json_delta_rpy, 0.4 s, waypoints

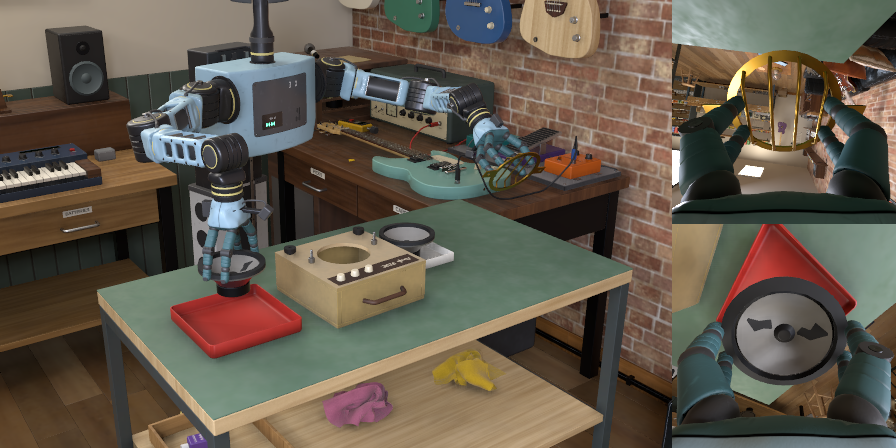R 514 -520 140, 0 0 -100, 39 -92 0, 112, tips 18 -69 129, 19 69 129, -19 70 129, -19 -68 130. L 728 161 216, 78 -29 -56, 27 95 -12, 79, tips 19 48 131, 19 -47 131, -19 -47 131, -19 48 131. Base. Camera 1639 -1469 770, -62 70 -36, 75 66 -1

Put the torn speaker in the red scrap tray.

{"right": {"position": {"x": -1.3, "y": 1.2, "z": -18.2}, "grip": 0.96, "thumb": {"thumb_x": -0.3, "thumb_y": 12.2, "thumb_z": 4.0}, "index": {"index_x": 0.0, "index_y": -22.4, "index_z": 6.1}, "middle": {"middle_x": 0.0, "middle_y": -22.1, "middle_z": 6.1}, "ring": {"ring_x": 0.0, "ring_y": 24.0, "ring_z": 6.4}}, "left": {"position": {"x": -0.3, "y": 0.3, "z": 0.3}, "rotation": {"roll": -0.1, "pitch": -0.1, "yaw": 0.0}, "grip": 0.57, "thumb": {"thumb_x": 0.0, "thumb_y": -8.8, "thumb_z": 0.2}, "index": {"index_x": 0.0, "index_y": 14.6, "index_z": -0.2}, "middle": {"middle_x": 0.0, "middle_y": 14.6, "middle_z": -0.1}, "ring": {"ring_x": 0.0, "ring_y": -15.2, "ring_z": 0.0}}, "base": {"forward": 0.1, "left": -0.1, "turn_left": 0.0}}
